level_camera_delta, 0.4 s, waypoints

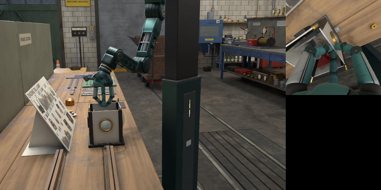R -190 358 1320, 0 100 3, 77 -2 63, 3, tips 0 -9 150, 10 6 152, -7 4 150. Base. Camera 517, 0 23 97, 100 1 0

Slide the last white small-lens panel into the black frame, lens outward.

R500488502500500501520t500488502i508505501m489507502 B500500501
